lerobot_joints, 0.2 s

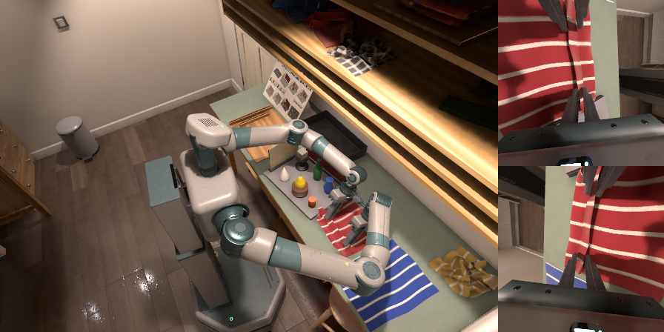R joints 73 37 -85 89 96 -103 -43, 537 -237 27, -44 -5 -89, 89 12 -45, 20. L joints 78 3 -94 73 106 -89 -14, 521 -87 28, -45 -6 -89, -88 -12 45, 11. Torso joints 648. Base. Camera 55 -753 1318, 13 65 -75, 94 -31 -11
{"right_j1.pos": 73.3, "right_j2.pos": 36.6, "right_j3.pos": -85.2, "right_j4.pos": 89.2, "right_j5.pos": 95.6, "right_j6.pos": -103.0, "right_j7.pos": -43.4, "right_grip.pos": 16, "left_j1.pos": 78.1, "left_j2.pos": 3.3, "left_j3.pos": -93.7, "left_j4.pos": 72.6, "left_j5.pos": 105.9, "left_j6.pos": -88.5, "left_j7.pos": -14.3, "left_grip.pos": 9, "t1.pos": 647.8, "forward.pos": 0.0, "left.pos": 0.0, "turn_left.pos": 0.0}

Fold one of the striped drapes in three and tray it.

{"right_j1.pos": 73.2, "right_j2.pos": 36.6, "right_j3.pos": -85.2, "right_j4.pos": 89.2, "right_j5.pos": 95.7, "right_j6.pos": -103.0, "right_j7.pos": -43.4, "right_grip.pos": 20, "left_j1.pos": 78.1, "left_j2.pos": 3.2, "left_j3.pos": -93.7, "left_j4.pos": 72.5, "left_j5.pos": 105.9, "left_j6.pos": -88.6, "left_j7.pos": -14.3, "left_grip.pos": 20, "t1.pos": 647.8, "forward.pos": -0.1, "left.pos": -0.2, "turn_left.pos": 0.0}
